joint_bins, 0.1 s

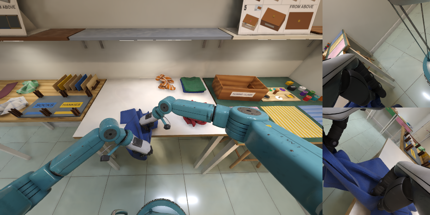R joints 76 10 -90 70 89 -46 -34, 499 68 805, 1 0 -100, 7 100 0, 0, tips -8 43 120, 20 37 120, 5 48 126. L joints 32 34 -45 116 66 -77 -42, 357 78 810, 2 0 -100, 10 100 0, 0, tips -3 -46 119, 19 -33 118, 5 -56 129. Torso joints 283. Base. Head -1 46. Camera 163 -2 1339, 69 -1 -72, -2 -100 0

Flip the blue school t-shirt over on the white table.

128 128 128 128 128 128 128 0 128 128 128 128 128 128 128 128 128 128 128 128 128 128 128 128 0 128 128 128 128 128 128 128 128 128 128 128 128 128 128 128
